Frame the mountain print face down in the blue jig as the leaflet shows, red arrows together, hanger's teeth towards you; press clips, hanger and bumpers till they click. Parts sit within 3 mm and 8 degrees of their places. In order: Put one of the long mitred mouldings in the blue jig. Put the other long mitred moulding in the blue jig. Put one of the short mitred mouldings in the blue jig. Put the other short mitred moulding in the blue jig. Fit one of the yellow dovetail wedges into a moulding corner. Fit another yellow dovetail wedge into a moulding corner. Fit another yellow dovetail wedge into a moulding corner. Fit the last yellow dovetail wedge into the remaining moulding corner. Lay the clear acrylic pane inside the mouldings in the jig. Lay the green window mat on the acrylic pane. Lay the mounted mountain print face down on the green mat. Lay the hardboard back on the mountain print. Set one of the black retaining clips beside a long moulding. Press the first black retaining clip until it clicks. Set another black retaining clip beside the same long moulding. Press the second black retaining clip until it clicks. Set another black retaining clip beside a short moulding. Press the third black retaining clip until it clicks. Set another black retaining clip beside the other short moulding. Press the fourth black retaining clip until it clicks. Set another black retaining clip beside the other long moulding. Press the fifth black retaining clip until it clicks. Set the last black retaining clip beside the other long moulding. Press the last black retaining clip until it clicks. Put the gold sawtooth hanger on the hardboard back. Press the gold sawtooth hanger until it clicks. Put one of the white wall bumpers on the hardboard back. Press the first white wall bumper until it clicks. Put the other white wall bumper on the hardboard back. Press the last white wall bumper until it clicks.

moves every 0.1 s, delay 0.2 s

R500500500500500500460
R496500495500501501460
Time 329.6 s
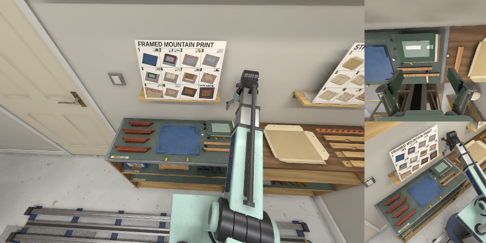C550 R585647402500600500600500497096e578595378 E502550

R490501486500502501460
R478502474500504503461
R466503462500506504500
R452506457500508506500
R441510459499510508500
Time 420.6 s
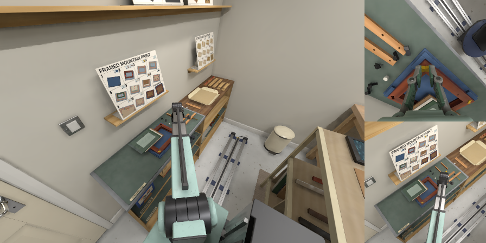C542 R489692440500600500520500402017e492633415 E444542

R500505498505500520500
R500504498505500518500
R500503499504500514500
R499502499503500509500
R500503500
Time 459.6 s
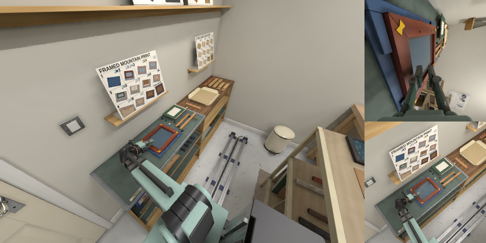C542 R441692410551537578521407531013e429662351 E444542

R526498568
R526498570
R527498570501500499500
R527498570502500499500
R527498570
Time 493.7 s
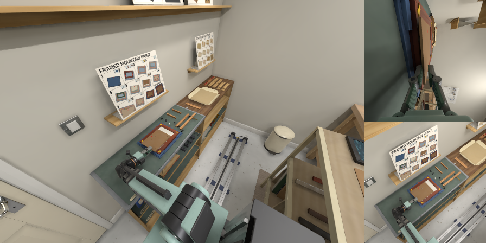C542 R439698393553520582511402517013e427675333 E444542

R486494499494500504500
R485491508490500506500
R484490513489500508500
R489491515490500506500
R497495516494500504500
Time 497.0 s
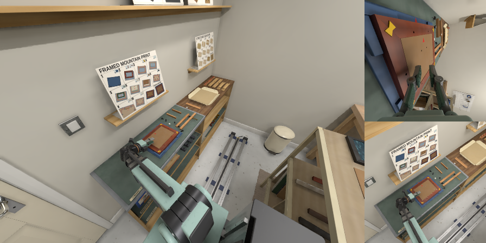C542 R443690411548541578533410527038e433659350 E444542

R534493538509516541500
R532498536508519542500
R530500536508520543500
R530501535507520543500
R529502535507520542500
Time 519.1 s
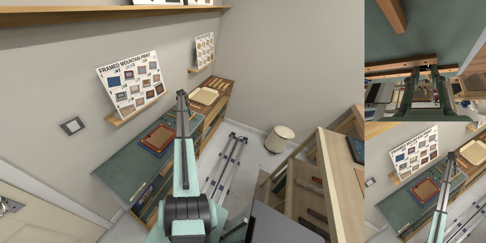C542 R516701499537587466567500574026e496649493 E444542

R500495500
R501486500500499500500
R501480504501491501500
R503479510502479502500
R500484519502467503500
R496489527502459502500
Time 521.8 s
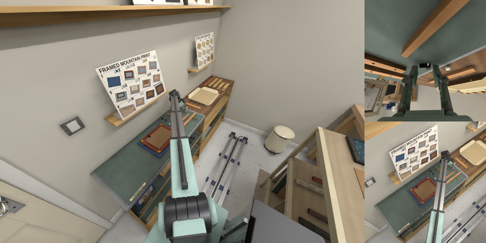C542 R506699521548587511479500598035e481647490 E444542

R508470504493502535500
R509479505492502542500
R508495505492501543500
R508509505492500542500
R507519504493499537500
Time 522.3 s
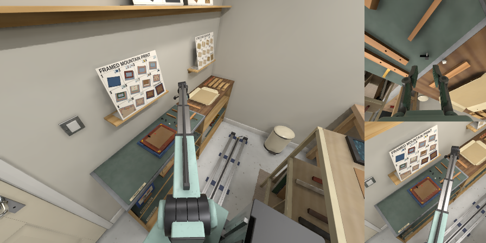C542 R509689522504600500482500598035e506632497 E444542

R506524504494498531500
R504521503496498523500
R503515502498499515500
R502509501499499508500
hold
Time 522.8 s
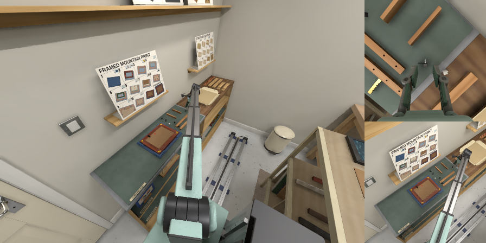C542 R511697524463593492480500598035e529642503 E444542

hold
hold
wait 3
R500500500500500500483
hold
hold
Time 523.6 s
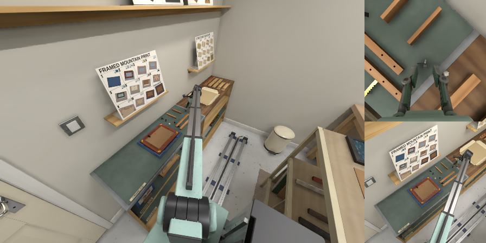C542 R511698524460591492479500598035e530644504 E444542

hold
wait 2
R500502500500501500500
R500506499500503500500
R500510499
R500513499500503500500
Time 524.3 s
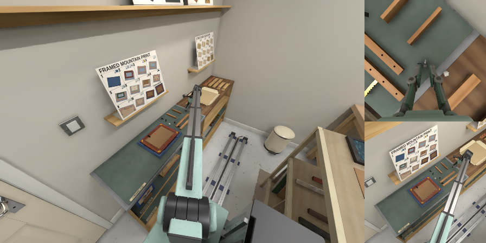C542 R511698524460591492480500598018e531645504 E444542

R500512500
hold
hold
hold
hold
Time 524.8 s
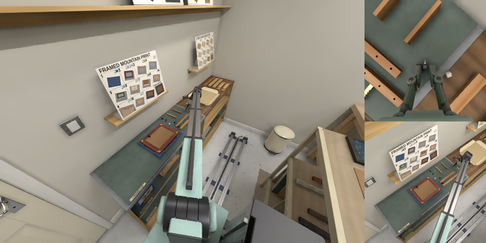C542 R511703524460591493483500599018e531648503 E444542

R500500500500500500482
hold
hold
hold
hold
hold
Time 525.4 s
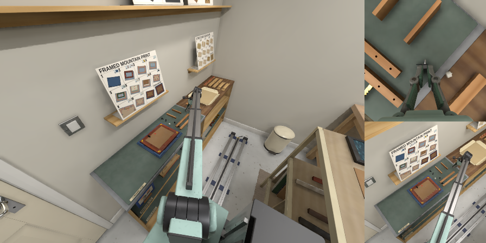C542 R511703524460591493483500599009e531648503 E444542

R500495499
R499486498
R492477491503501498500
R480472479507502494500
R467473465512503489500
R457477455517501485500
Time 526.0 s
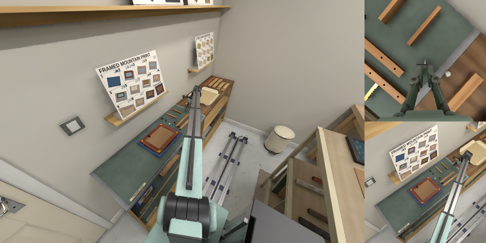C542 R509697521462592496484498599009e527642498 E444542

R453485449521499481500
R451490447524497478500
R450493446525495476500
R450495446524494475500
R450496446523491472500
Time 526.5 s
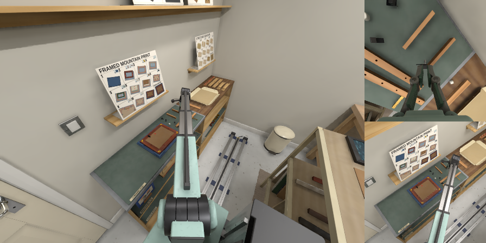C542 R489690500488596524478474594009e497634462 E444542

R450496446521489470500
R450495446519486466500
R451495447516484464500
R452495448514483461500
R452495449513482460500
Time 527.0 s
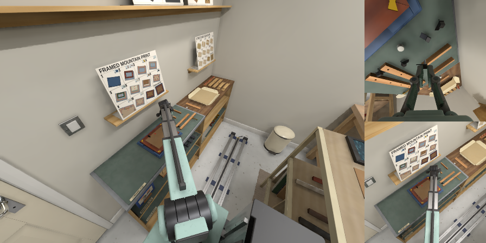C542 R468688477522582553448463577009e463639423 E444542

R453498450512484461500
R454502452510486464500
R459506457509490470500
R466509463507494477500
R474510472505497484500
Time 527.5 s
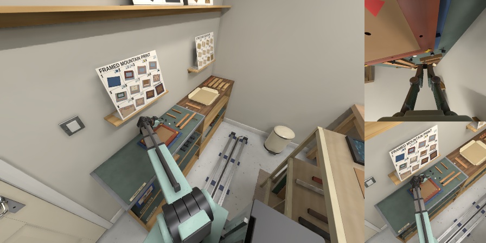C542 R449688456545552573419489558009e436653394 E444542

R483508481503498489500
R490506489
hold
R498501498500500499500
hold
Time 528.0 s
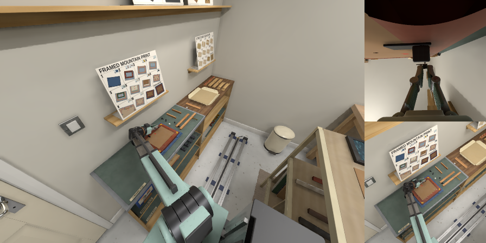C542 R441691448550541577416500555009e427661385 E444542

hold
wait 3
R500503499
R499505498
R498508497
R499508498
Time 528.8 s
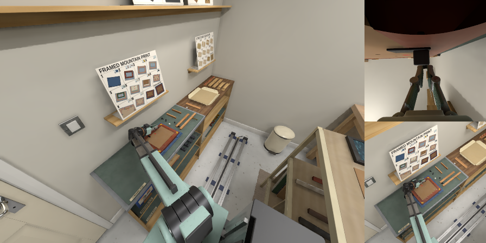C542 R441692447550540577416500555009e427662384 E444542

R499509499
R500508500
R500506500
hold
R500501500
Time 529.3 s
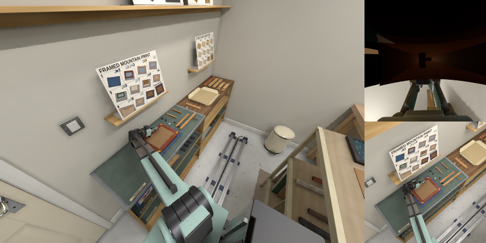C542 R441695447550540577416500555009e427665384 E444542

hold
hold
R500500500500500500510
R500500500500500500509
hold
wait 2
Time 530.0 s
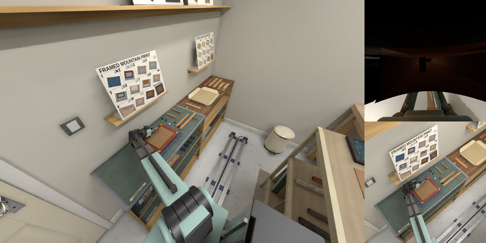C542 R441696447550540577416500555018e427665384 E444542

hold
R500496500
R500489500
R502486500497500502500
R505490500491500506500
R507495501485500510500
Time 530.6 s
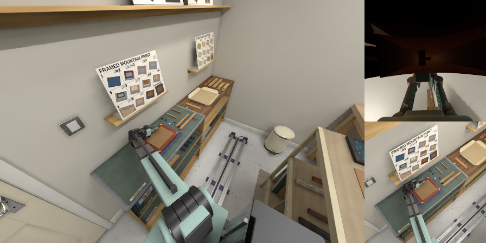C542 R441693447550541576416500555018e427663384 E444542

R509498501481500513500
R509499501481500513500
R508499501482500512500
R506500501486500509500
R504503501
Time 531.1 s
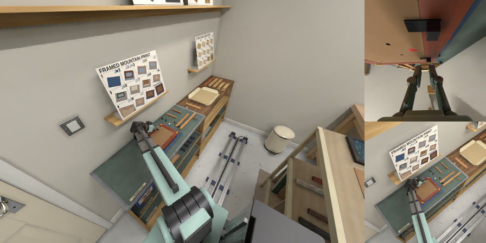C542 R444691447541566563416500555018e434650390 E444542

R502507500
R501510501
R501510502
R501510502
R501510502
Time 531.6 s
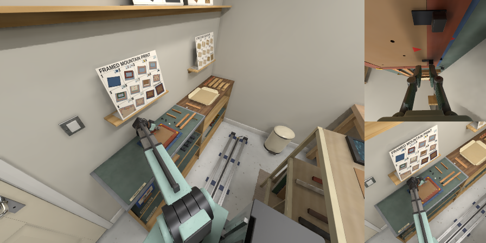C542 R445693448538572559416500555018e436648394 E444542

hold
R501507501
R501502500
R500500499
hold
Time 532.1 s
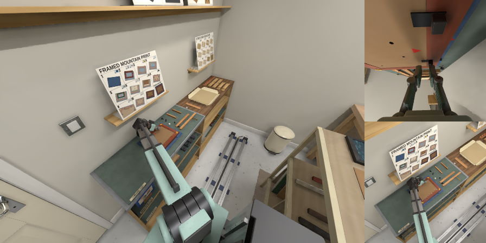C542 R445693448538571559416499554018e436649393 E444542

hold
R500501500
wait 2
R500497501500500501506
R501493504500498502500
R505491515503493507500
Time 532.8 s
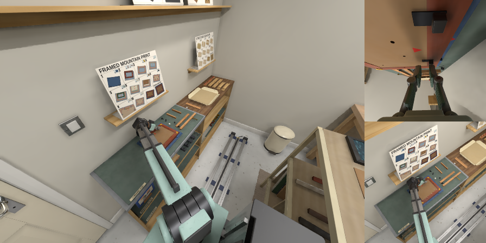C542 R445693447538572558416500555018e436648393 E444542

R511492529505486513500
R517496546505478515500
R522500558504473513500
R524505562499472506500
R524509560495474498500
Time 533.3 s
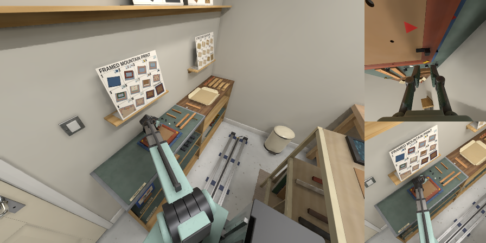C542 R450691461513573567408484535024e452646400 E444542

R521512550491478491500
R516512540490483488500
R511510527491488489500
R508507517493493492500
R504504508496496495500
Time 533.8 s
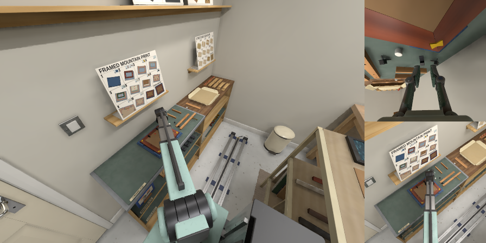C542 R458695481501580560400495507024e464646423 E444542

hold
hold
hold
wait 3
R500504500500501500500
R500508500
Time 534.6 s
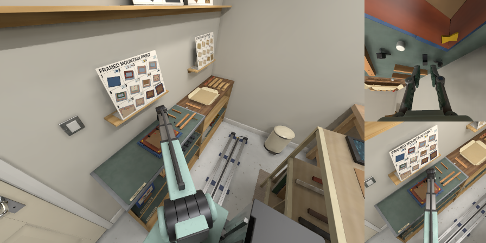C542 R459696483502582557400500504024e464646427 E444542

R500512500500502500500
R500513500
R500510500
hold
hold
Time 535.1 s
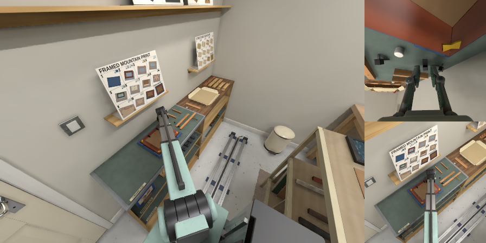C542 R459701483503582557400500506024e464650427 E444542

hold
hold
R500500500500500500476
hold
hold
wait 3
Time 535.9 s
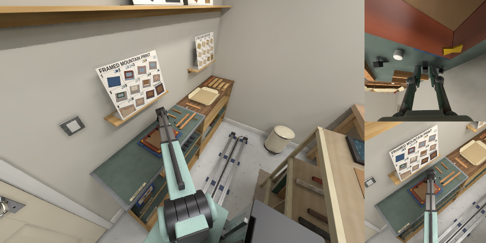C542 R459701483503582557400500506012e464650427 E444542

R500495499
R501486498
R506476487496504503500
R516468468490511506500
R523469449482519509500
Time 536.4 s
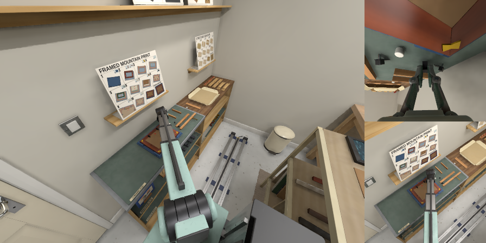C542 R459697482503583556400499507011e464647426 E444542

R525475434475526510500
R519487433472529509500
R510500441473528507500
R502508455478522504500
R498511470484516502500
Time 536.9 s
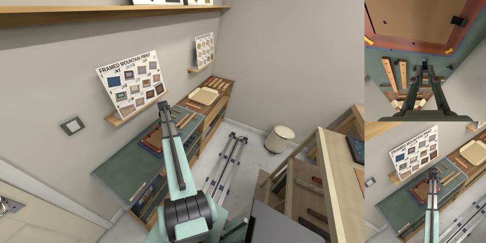C542 R468689458506596526409495541011e470633419 E444542

R498508482490510501500
hold
hold
hold
R500501500
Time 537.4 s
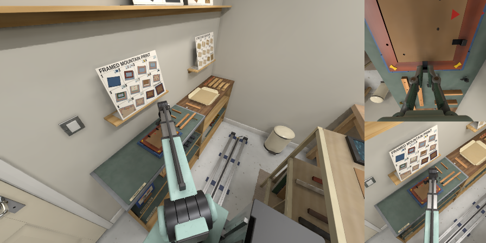C542 R467691449507599510416500555011e470634419 E444542

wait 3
R501503501
R502505502
R502508503
R501508502
R500509501
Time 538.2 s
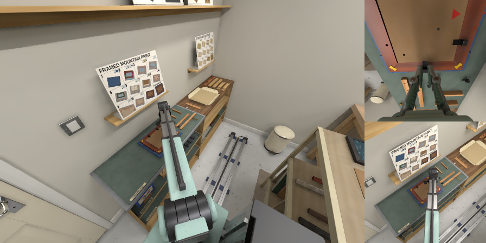C542 R468693450507599510416500555011e470635420 E444542

R500508500
R500506500
hold
hold
hold
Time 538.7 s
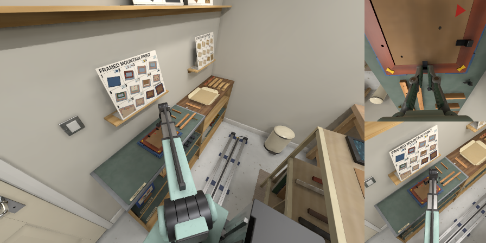C542 R468696450507599510416500555011e470638420 E444542

R500500500499500500510
R500500500499500500509
hold
hold
R500499500
R500492500
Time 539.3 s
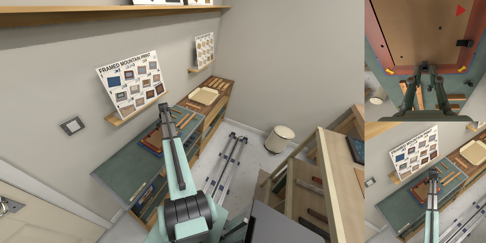C542 R468696450507599509416500555020e470638421 E444542

R500486501
R497486508
R494493514
R494501514
R496505509
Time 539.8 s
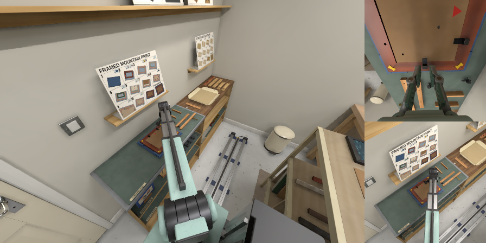C542 R468692452507599509416500555020e469634423 E444542

R499509503
R500511501
R500512500
R500513500
hold
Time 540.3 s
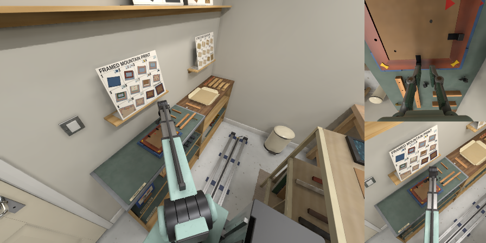C542 R466694455507599509416501555020e468636425 E444542

R499511501501500501500
R498505502
R498500502
hold
R499500501
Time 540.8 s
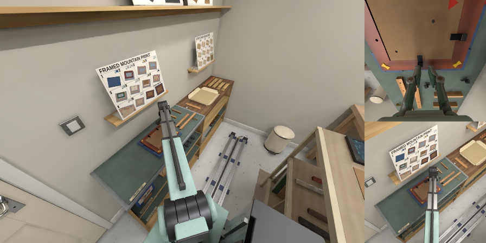C542 R467694455507599509416501555020e468636425 E444542

hold
R500501500
hold
hold
R501497500500500500504
R504493501499502501500
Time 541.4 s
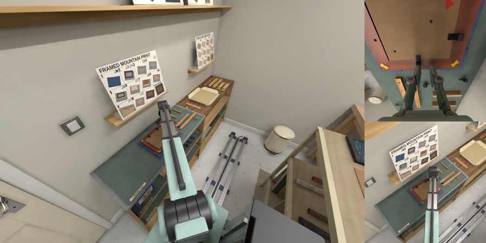C542 R466694454506599510416500555020e468636425 E444542

R516490504497507504500
R529490508494513507500
R542496511492518509500
R548502513490521510500
R545509512490519509500
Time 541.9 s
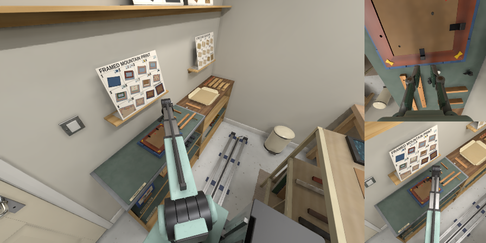C542 R474691457501600504424498565024e478633430 E444542

R537512510492516507500
R526511507494511504500
R516508504496507502500
R509505502
hold
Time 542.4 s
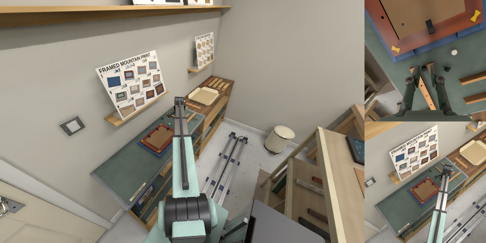C542 R489695461491599493440500580024e495636439 E444542

hold
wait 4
R500505500
R500511500
R500513500
R500511500
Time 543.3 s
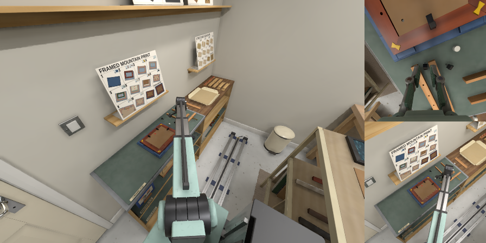C542 R490696461491599493441500580024e496638440 E444542

R500507500
hold
hold
hold
hold
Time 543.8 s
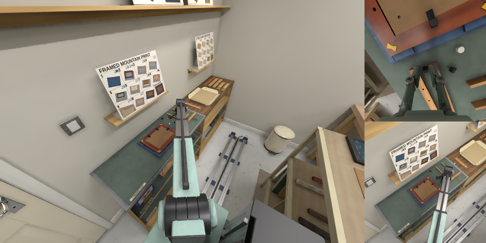C542 R490700461491599493441500580024e496641440 E444542

R500500500500500501476
hold
hold
hold
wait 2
R500495499
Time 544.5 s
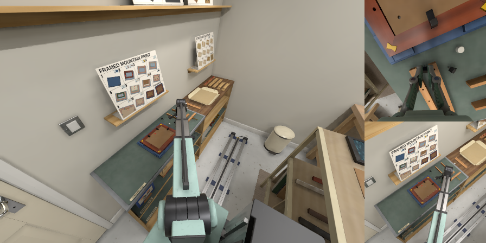C542 R490700461490599493441500580011e497641440 E444542

R499486498500500499500
R491477490502499498500
R478471477505498496500
R464472463508497494500
R455477452510495492500
R449485446511493491500
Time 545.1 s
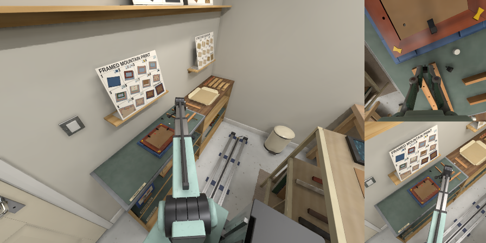C542 R486692456493600496439499580011e490633431 E444542

R447491443511491490500
R446495442512490490500
R445496443511489490500
R446499443511488489500
R448504446510487489500
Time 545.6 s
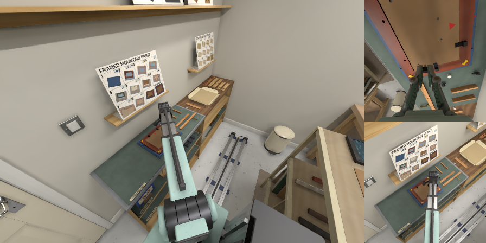C542 R464687433506599512430496572011e465630399 E444542

R454508451508488490500
R462511459506490491500
R471511469504492493500
R480510479503494495500
R488507488
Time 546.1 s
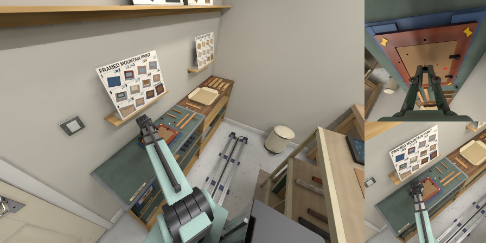C542 R444689412518595527419499558011e446634374 E444542

hold
hold
hold
R500500499
hold
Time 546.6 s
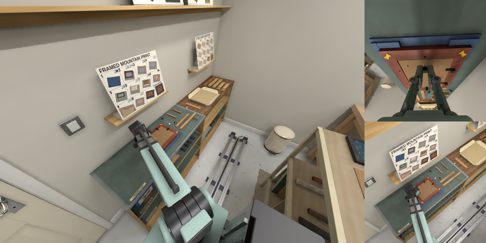C542 R440691408520593530417500555011e443636370 E444542

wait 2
R497502496
R495503492
R492504489
R493504489
R494506492
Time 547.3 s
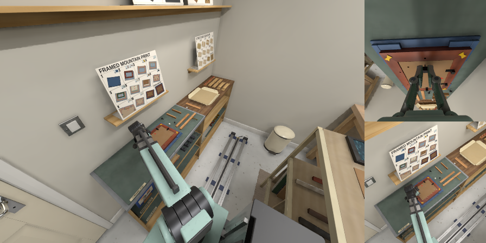C542 R439692406520593530417500555011e442636368 E444542

R497507495
R499508498
R500508500
hold
R500503500
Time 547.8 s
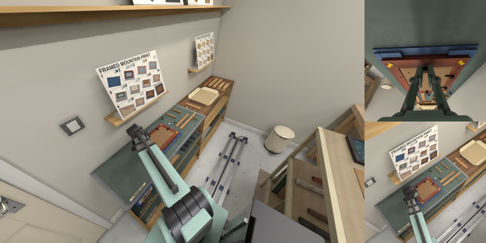C542 R437694403520593530416500555011e441639366 E444542

hold
hold
R500500500500500500510
R500500500500500500509
hold
hold
